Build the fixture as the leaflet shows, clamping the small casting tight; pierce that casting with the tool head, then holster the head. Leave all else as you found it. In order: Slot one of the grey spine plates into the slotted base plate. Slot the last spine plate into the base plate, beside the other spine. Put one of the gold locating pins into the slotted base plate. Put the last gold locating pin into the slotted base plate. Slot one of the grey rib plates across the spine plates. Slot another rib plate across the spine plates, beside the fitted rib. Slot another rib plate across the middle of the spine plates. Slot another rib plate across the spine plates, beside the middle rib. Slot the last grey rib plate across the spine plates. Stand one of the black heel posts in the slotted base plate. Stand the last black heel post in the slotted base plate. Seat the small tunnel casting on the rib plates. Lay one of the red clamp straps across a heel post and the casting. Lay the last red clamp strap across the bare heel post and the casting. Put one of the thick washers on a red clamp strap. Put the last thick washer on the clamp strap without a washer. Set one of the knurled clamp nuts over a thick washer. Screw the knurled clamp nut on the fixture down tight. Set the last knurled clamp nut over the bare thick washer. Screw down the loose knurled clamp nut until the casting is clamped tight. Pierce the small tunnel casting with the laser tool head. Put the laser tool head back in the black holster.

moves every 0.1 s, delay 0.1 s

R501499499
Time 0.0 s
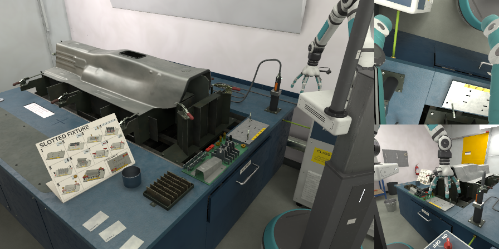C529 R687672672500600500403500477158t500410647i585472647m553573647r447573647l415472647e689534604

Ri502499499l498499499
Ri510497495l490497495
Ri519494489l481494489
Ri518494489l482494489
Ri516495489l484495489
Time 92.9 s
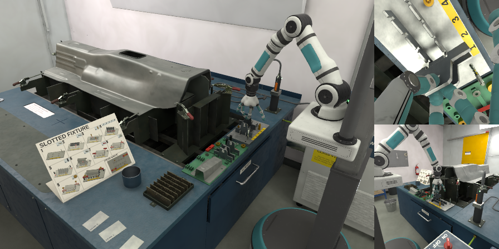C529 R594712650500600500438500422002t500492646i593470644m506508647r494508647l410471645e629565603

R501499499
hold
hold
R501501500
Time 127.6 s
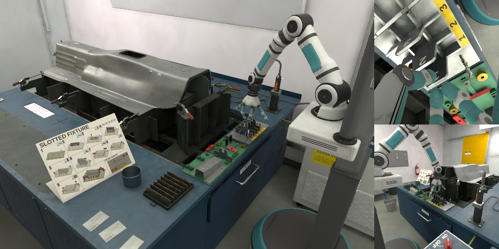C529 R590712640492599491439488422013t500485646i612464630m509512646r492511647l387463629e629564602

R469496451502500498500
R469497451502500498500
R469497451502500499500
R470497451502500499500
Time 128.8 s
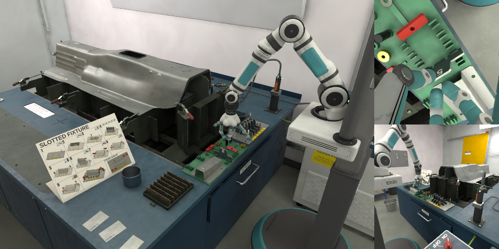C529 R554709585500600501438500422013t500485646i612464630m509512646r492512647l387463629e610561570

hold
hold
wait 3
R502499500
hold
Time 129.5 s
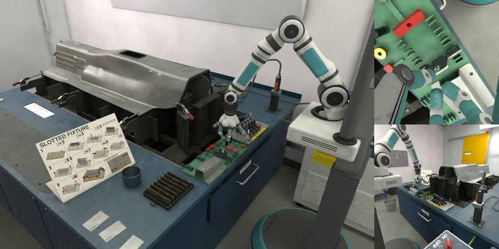C529 R554709585500600500438500422013t500485646i612464630m509512646r492512647l387463629e610562570

hold
hold
R498505499
R495513498
R490523496
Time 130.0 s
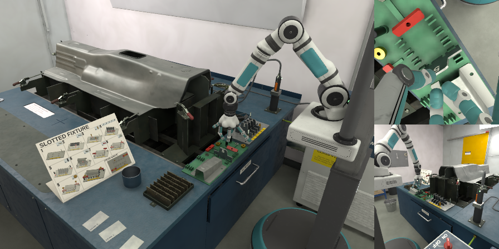C529 R553712584500600500438500422013t500485646i612464630m509512646r492512647l387463629e607564570

R488529495
R492528496500499500500
R498522498
R501515500
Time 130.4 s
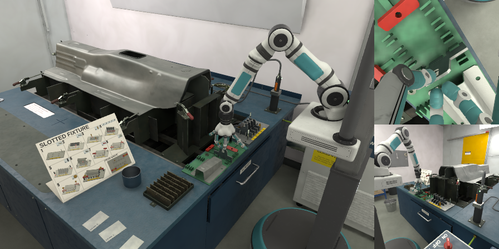C529 R549723583501600500439500421013t500485646i612464630m509512646r491512647l387463629e599572571

R502510500
R501505500
R501501500
hold
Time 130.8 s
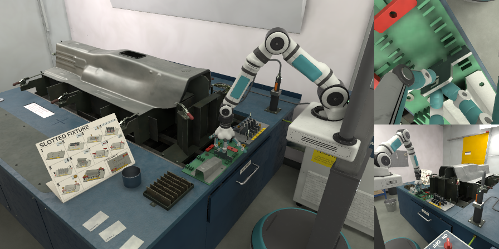C529 R549727583500600500439500421013t500485646i612464630m509512646r492512647l387463629e597574571

Rt500501500m499499500r501498500
Rt500505500m497497500r503496500
Rr503496500
Rt500505500m497496500r504495499
Rt500505500m497496500r505494501
Rt500500499m496496500r502498500
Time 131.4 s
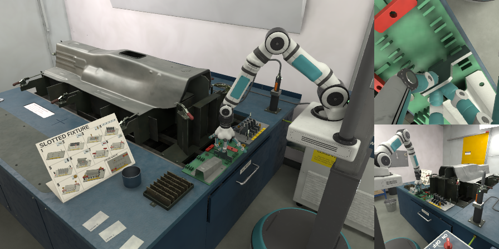C529 R549726583500600500439500421005t500490647i612464630m507509647r493508648l387463629e597574571

Rt500502499m497497499r503497497
Rt500508495i499500500m495494495r506492493l502501502
Rt500515491i496501503m492490491r510488490l505502504
Rt500518488i494502505m490487489r512485488l507502506
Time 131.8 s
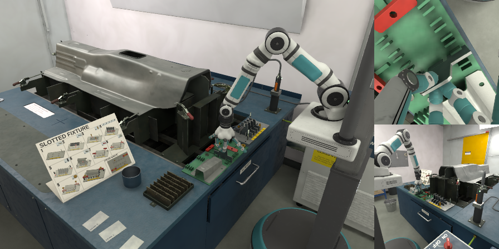C529 R549727583500600500439500421004t500490647i611464631m506507648r494507648l387463629e597574571

Rt500517489i494502505l506502505
Ri496501503m490488490l506502505
Rl506502505
Ri499500501l506502504
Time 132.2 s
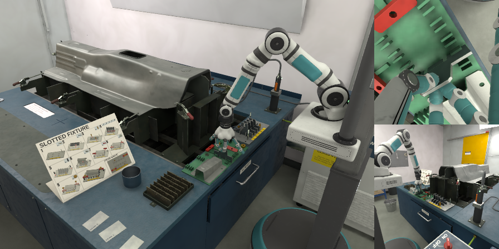C529 R549727583500600500439500421002t500491646i601467639m506507647r494507647l395466636e597574571

Rl506502504
hold
Rl505502503
R501495500
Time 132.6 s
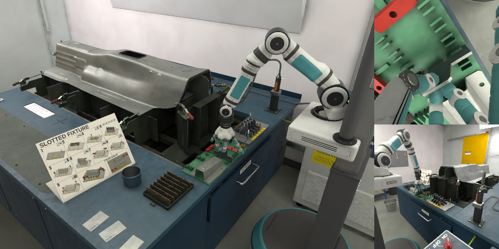C529 R549727583500600500439500421002t500491646i600467640m506507647r494507647l403468641e597574571

R501490500l504502502
R501483500t500516490i499500500l504501502
R501475500
R503468503i498501501l504501502
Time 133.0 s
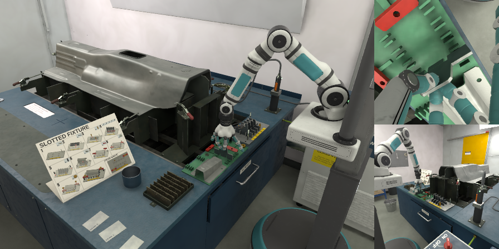C529 R549720583500600500439500421002t500491646i599467640m506507647r494507647l408470644e601570570

R506464507i495502503
R513469517
R522479531
R530487542i497501502
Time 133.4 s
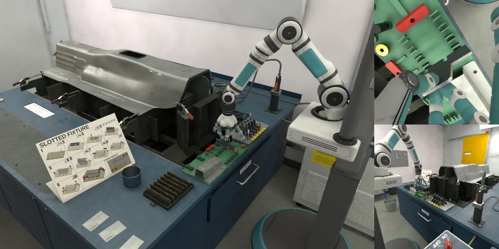C529 R553709588500600500439500421002t500491646i595469643m506507647r494507647l410471645e608563570

R533490547
R534491547
R534491547
R534491548i501500499
